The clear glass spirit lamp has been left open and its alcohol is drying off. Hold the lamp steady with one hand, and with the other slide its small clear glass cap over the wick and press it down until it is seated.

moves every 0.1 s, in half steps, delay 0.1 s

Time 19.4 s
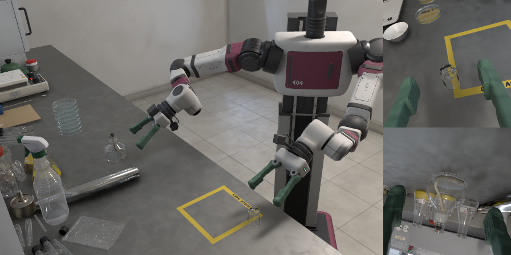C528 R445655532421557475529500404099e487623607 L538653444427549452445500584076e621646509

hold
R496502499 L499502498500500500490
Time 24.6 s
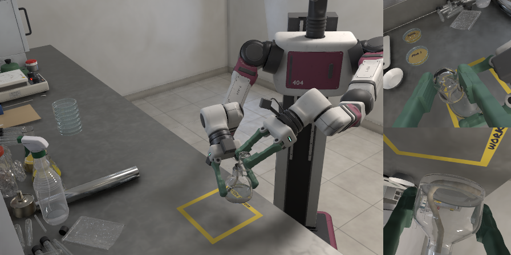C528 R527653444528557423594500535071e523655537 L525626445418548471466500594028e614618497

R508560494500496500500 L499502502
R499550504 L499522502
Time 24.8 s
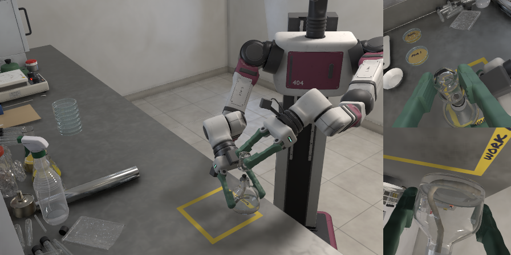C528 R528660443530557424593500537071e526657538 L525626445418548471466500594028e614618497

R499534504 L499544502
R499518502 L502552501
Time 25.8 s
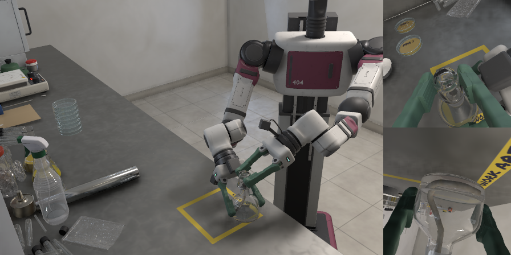C528 R528663443530557423593501537071e527659539 L525641446417548471466500594028e615625500

hold
L499500498
hold
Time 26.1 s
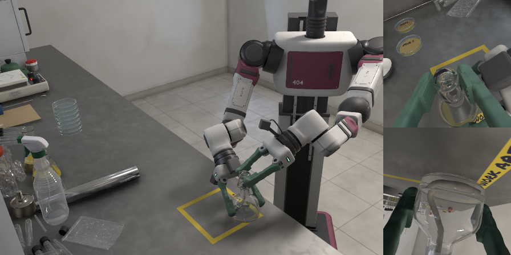C528 R528663443530557423593501537071e527659539 L525641445418548471466500594028e615625500

hold
L501500498
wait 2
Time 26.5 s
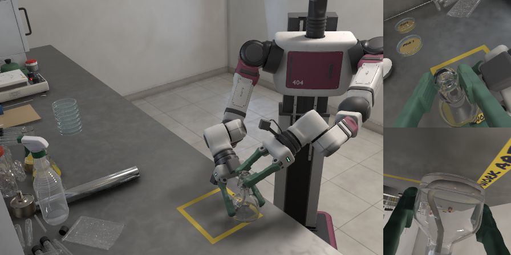C528 R528663443530557423593501537071e527659539 L525641445418548471466500594028e615625500

L502502499
L505502497
L503504497
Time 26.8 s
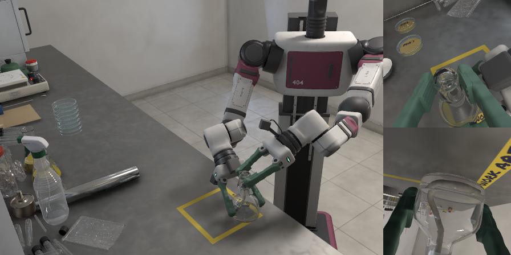C528 R528663443530557423593501537071e527659539 L525641445417548470466500594028e615626500

L501506498
L500508500
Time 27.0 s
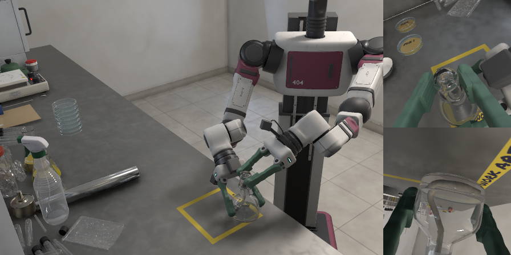C528 R528664443530557423593501537071e527659539 L525641445418548470466500594028e615626500

L500514500
L500516500
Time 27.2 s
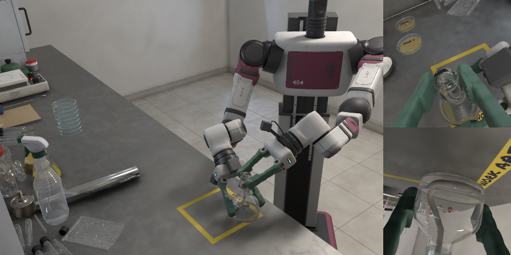C528 R528663443530557423593501537071e527659539 L525642445418548470466500594028e615627500

L500518500
L498524499
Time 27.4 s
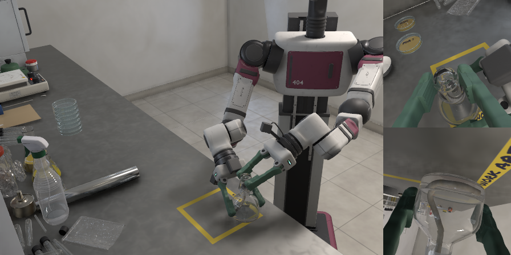C528 R528664443530557423593501537071e527659539 L526643445417547470466500594028e615627500

L499530498
L499536498
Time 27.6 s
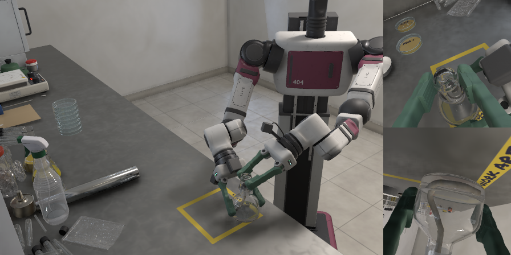C528 R528664443530557423593501537071e527658539 L526643445417546470466500594028e615627500

L497542497
R497506497 L497546497
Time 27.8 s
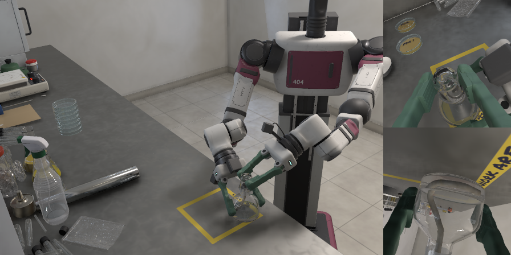C528 R528664443529557423593501537071e527658539 L526643445416546470466500594028e616628500

L497548497
hold
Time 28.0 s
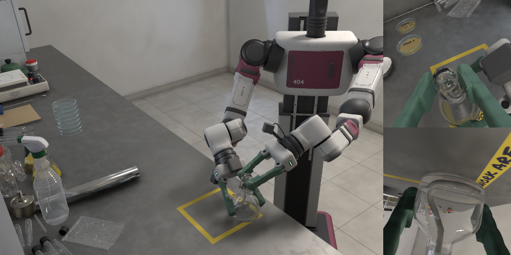C528 R528664444529557424593502537071e527658539 L526643445416545470466500594028e616628500

L495548496
hold
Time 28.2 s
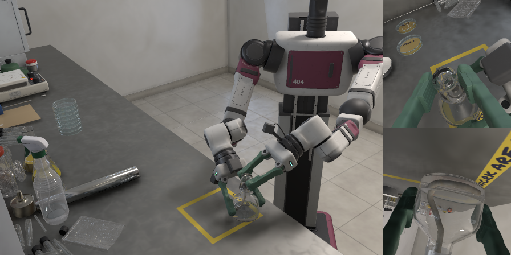C528 R528664444529557424593502537071e527658539 L526643445416545470466500594028e616628500

hold
L495530496
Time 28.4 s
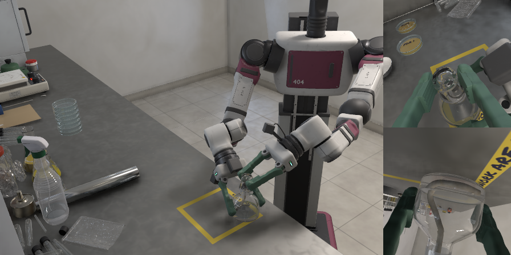C528 R528664444529557424593502537071e527658539 L526643445416545470466500594028e616628500

L495514496
L495502496
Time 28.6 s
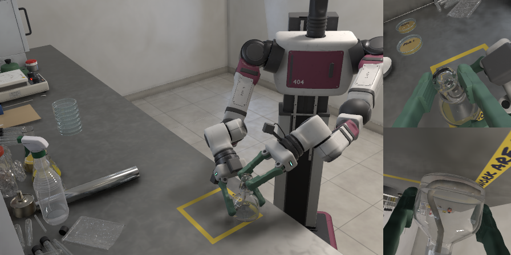C528 R528664444530557424593501537071e527659539 L526643445417547470466500594028e615628500

L496492499
R497506497 L495490503
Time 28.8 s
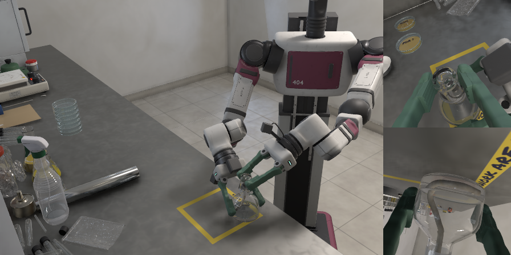C528 R528664443530557423593500536071e527659539 L525643445417548471466500594028e615627500

L495492503
hold
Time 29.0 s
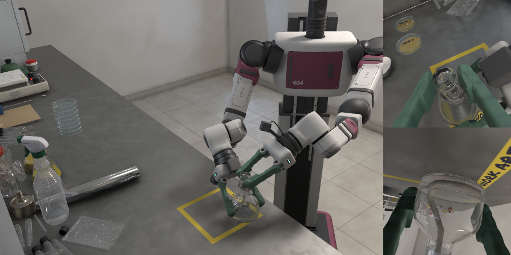C528 R528664443530557423593500537071e527659539 L525642446418548471466500594028e615626500

hold
hold
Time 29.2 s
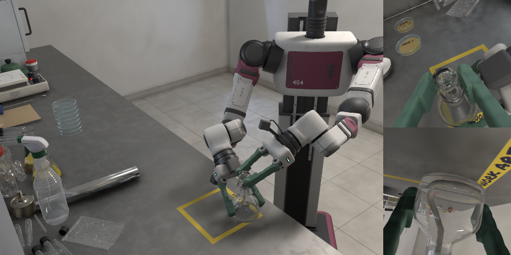C528 R528664443530557423593500537071e527659539 L525641446418548470466500594028e615626500

L500504500
L499508502
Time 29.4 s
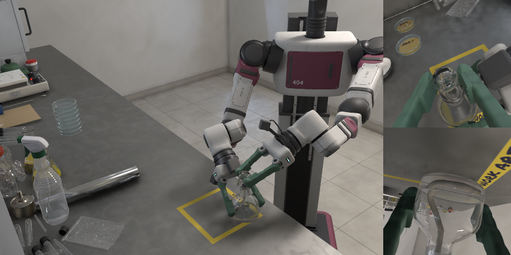C528 R528664443530557423593500537071e527659539 L525641446418548470466500594028e615626500

L500514500
L498516499
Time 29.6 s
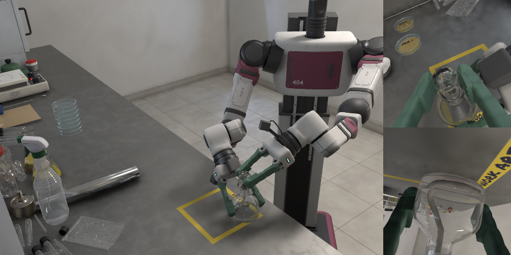C528 R528664443530557423593500537071e527659539 L525643446418548470466500594028e615627500

L498518499
L501518498
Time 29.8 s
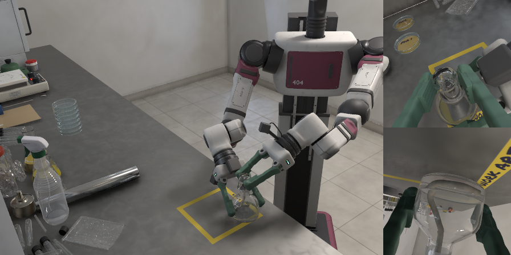C528 R528664443530557423593500537071e527659539 L525644446417548471466500594028e615628501

L501518498
L500518500
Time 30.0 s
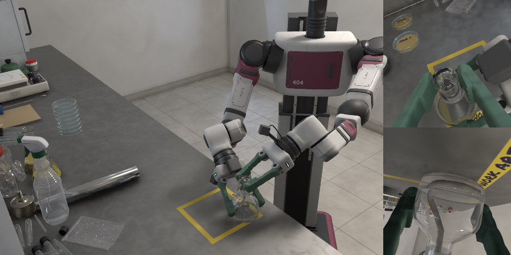C528 R528664443530557423593500537071e527659539 L525646446418548470466500594028e615628501

L500516500
R498506499 L498516499
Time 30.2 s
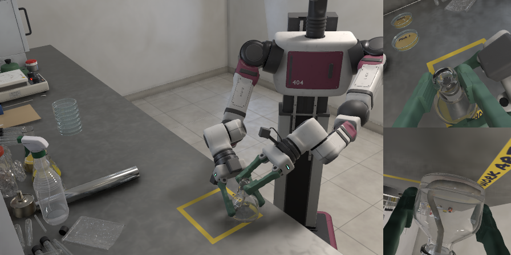C528 R528664443530557423593501537071e527659539 L525647446418548470466500594028e615629501

L498514499
L498518499
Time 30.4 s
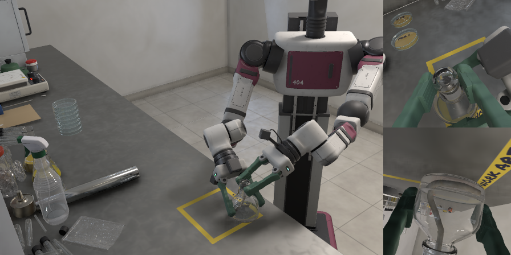C528 R528664443530557424593501537071e527658539 L525648446417548470466501594028e615629501

hold
hold
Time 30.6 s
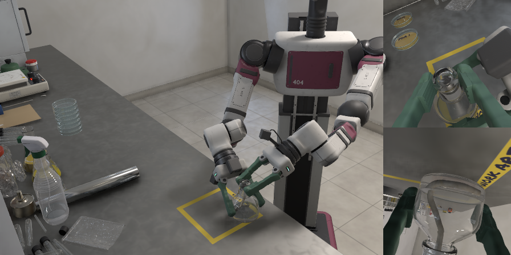C528 R528664443529558424593501537071e527658539 L525648446417547470466501594028e615629501

hold
L498512499
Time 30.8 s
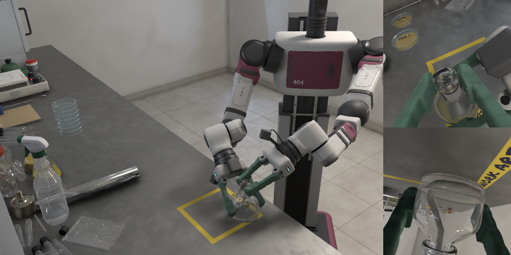C528 R528664443529558424593501537071e527658539 L525648446417547470466501594028e615629501

L498508499503502497518
L498506499
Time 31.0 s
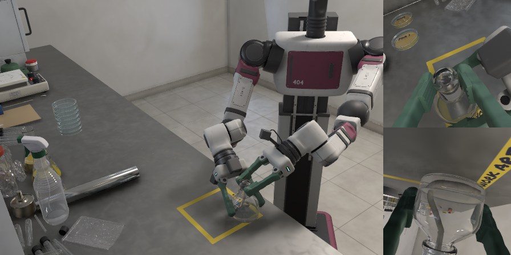C528 R528664443530557424593501537071e527659539 L525648446417547470466501594028e615629501

hold
hold
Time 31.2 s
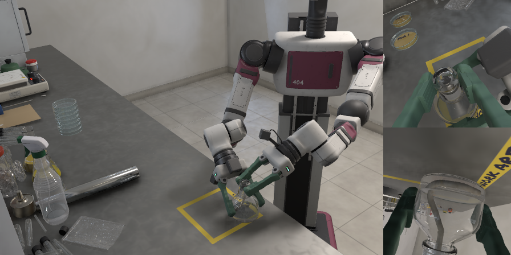C528 R528664443530557424593500536071e527659539 L525648446417548471467500594028e615628501

L498504499
hold
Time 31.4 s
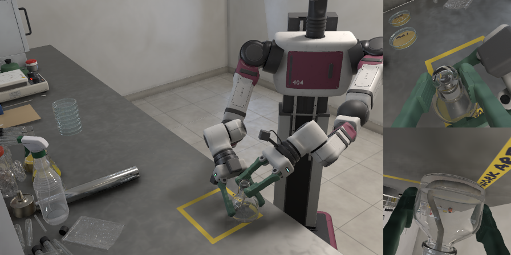C528 R528664443530557423593500536071e527659539 L525649446417549471467500594041e615628501

hold
hold
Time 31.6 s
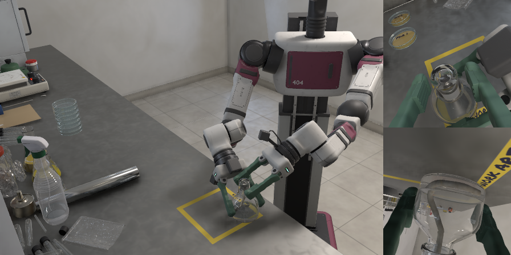C528 R528664443530557423593500536071e527659539 L525649446417549471467500594046e615628501

L502498501500500500516
L517488505
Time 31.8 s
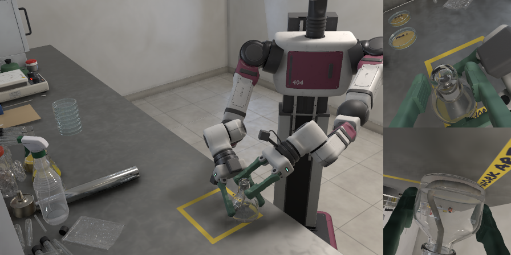C528 R528664443530557423593500536071e527659539 L525649446417549471467500594046e615629501

L535476510
L553464518
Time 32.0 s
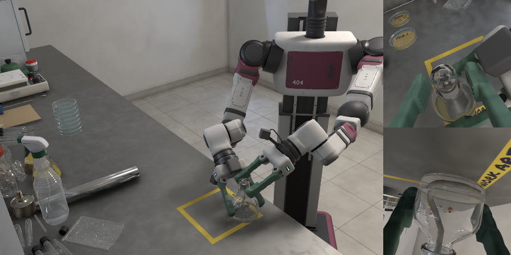C528 R528664443530557423593500537071e527659539 L527647447418549471467500594046e617633502

R498502499 L567454521
R498482499 L574448524
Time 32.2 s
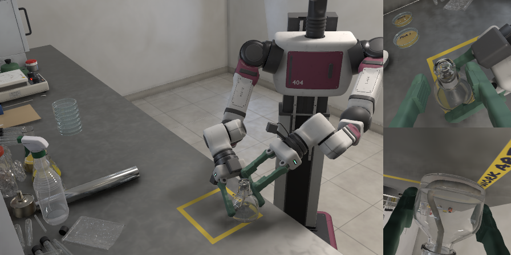C528 R528664443530557424593500537071e527659539 L534642449418548471467500594053e621639503

R496458501 L574448526
R490432507500504500500 L564454525
